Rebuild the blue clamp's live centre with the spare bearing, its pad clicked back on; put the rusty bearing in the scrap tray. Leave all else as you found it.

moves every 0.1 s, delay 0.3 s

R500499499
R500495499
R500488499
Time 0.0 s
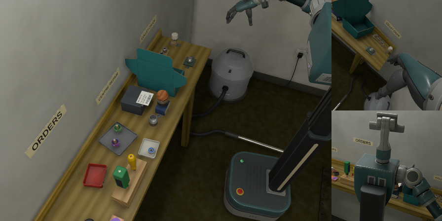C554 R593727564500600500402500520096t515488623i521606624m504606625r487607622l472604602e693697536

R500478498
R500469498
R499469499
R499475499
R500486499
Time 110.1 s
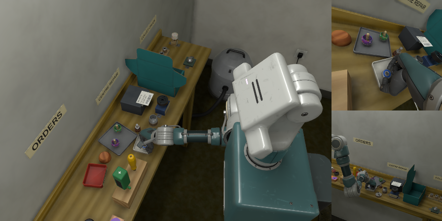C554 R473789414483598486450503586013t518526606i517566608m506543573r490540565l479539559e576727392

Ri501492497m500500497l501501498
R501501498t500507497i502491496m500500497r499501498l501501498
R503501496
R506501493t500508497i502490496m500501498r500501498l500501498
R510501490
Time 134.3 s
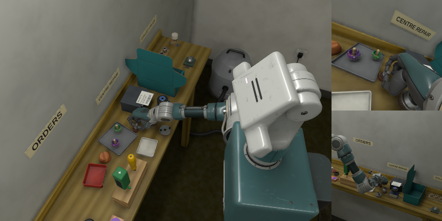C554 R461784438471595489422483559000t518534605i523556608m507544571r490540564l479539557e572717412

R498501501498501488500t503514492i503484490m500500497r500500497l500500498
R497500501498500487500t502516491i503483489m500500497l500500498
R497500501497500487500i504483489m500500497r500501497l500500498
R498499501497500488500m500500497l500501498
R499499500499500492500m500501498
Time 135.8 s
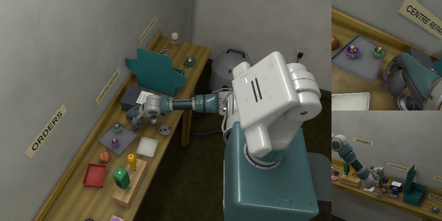C554 R460784439497599484420507560002t518534606i518557609m507545563r491542556l479541551e561714420

R501502499500500504500t499491501i499510499m500500506l500499503
R502503498500500505500t499495500i499508499m500500506r499501505l501497504
R502502498500500505500m499500506r500500505l500499505
R502503498499500505500m499499505
R501502498499500505500m500499504r500499503l500500503
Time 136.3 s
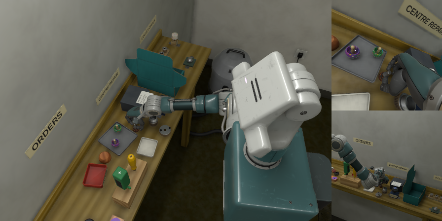C554 R460785439494598484420505560015t518525607i518566608m507544566r490541559l478541553e562714419

R501502498500500505500r500500502
R501502498500500505500m500500501r500500502l500500502
R502503498500500504500l500500501
R501503498500500504500
hold
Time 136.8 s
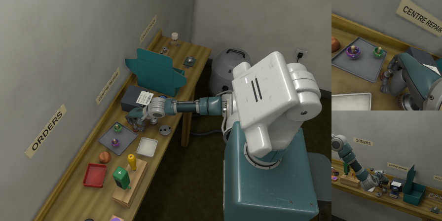C554 R460786438486597483420499560017t517524607i517570608m506544573r490540565l478539558e564715418

R501500499
hold
hold
R501500499t500503500i500497500
Rt500505500i500495500
R501500499
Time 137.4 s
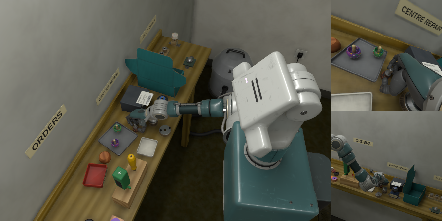C554 R460788438480596482420495560017t517524607i517570608m506544574r490541566l478539559e566716416

R501500499i500495500
Rt500502500i500495500
Ri500495500
R501500499t501502500i501494500
Rt500503499i500500499
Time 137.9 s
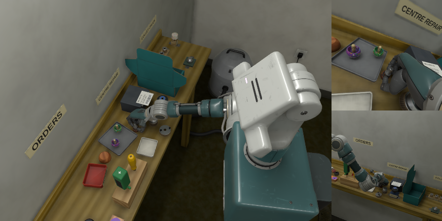C554 R460788438480596482420495560010t517529607i518564608m506544574r490541566l478539559e566716416

Rt500500499i500499499
R501500499t500502498i501496497m500500499r500500499l501500499
R501500499t500505497i501492496m500500497r500500497l501500497
R501500498t501508497i502491496
Rm500500497r500500497
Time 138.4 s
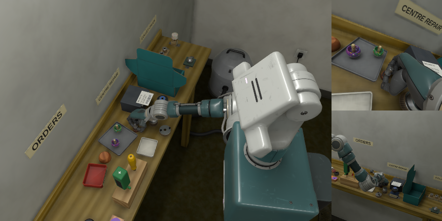C554 R460789438480596482420495560007t517531606i518562608m506544574r490541566l478539559e566716416

Rt501507498i501492497m500500497r500500497l501501497
Rm500500497
R500498499t501507498i501492497m500500497r500500497
Rt501507497i502491496m500500497r500500497l500500498
hold
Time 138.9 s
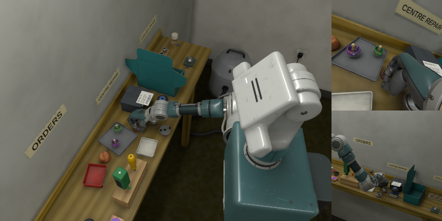C554 R460789438480596482420495560002t518533605i518558607m506544569r490540562l479540555e566716416

R501498499t500507497i501493497m500500497r500501497l500500498
hold
hold
Rt501508497i501492497m500501498r499501499l500501499
hold
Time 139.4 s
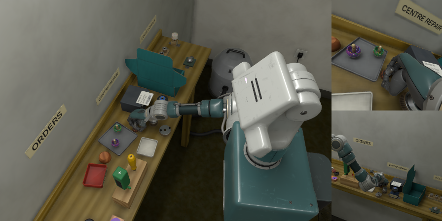C554 R460789438480596482420495560000t518535605i519556607m506544565r490541558l479540553e566716416

R501501499
R501502499i502491496m500501500r500501499l500501500
R501503499i501492496
R501504498501500499500t501507497i502493496r500501499
R500505497506500495500t501506498i501494497
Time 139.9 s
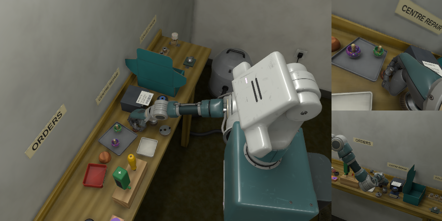C554 R460789438480596483420495560000t518535606i519555608m506545562r490542557l479541551e566716416

R500505497511501491500
R500504497514501489500
R500504497516501488500
R500504497516501488500i501493496
R500504497515501488500
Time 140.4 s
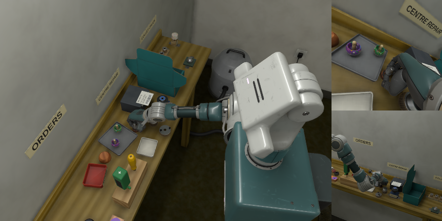C554 R460789438488599493420495560000t518535605i519556608m506545563r490543556l478542551e564718413

R500504497515501488500t501507498
R500504497516501488500t501508497i502492496e483507491
R500504497516502488500e482506491
R500504497516502488500t501509497i502491496
R500504496515501488500
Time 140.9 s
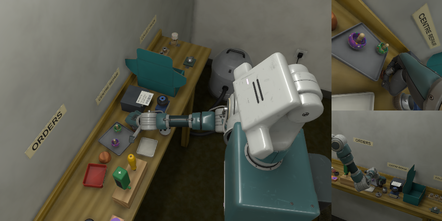C554 R460789439508598520420494560000t518535605i519555607m506545563r490543556l478542551e557724407

R500503496514501488500
R500500495509501492500
R499496494
R500493495499500501500
R501491497495499504500t502506497i499493496
